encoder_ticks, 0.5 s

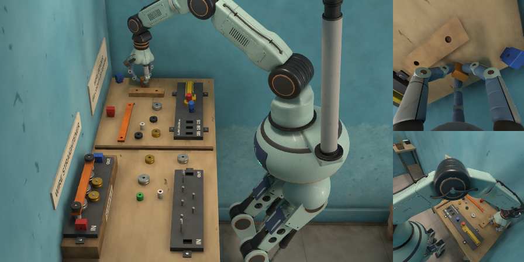R joints 44 47 72 7 55 27, 431 -431 32, 1 0 -100, 25 -97 0, 20, tips 0 -19 145, 15 8 145, -16 9 145. Torso joints 269. Base. Camera 557 1421 1132, -15 -79 -59, -98 18 1
2548,2582,2866,2133,2674,2361,20,0,-19,145,15,8,145,-16,9,145,269,0,0,2048

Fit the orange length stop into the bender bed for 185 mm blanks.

2549,2570,2868,2132,2683,2361,1,0,-1,136,-10,-6,128,9,-5,128,269,0,0,2048
